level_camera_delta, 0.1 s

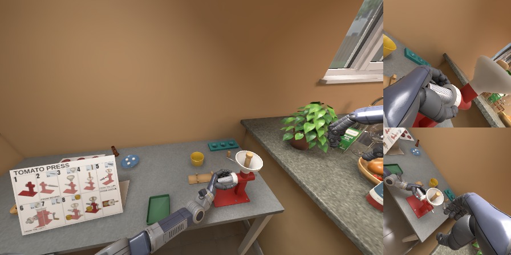R 399 217 241, 0 100 0, -56 0 83, 42, tips 15 18 124, 21 76 125, 4 75 126, -12 76 122, -28 78 109. L 201 568 405, 99 -3 13, 13 10 -99, 48, tips 15 -17 125, 21 -79 126, 4 -81 125, -13 -74 121, -27 -75 109. Base. Camera 723, 0 54 84, 100 0 0

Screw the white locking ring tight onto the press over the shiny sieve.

R500500500500500500499t500500500i500501500m500500500r500499500l500500500 L500503499539499505485t500493499i500504500m501504500r500500500l500500500 B500500500
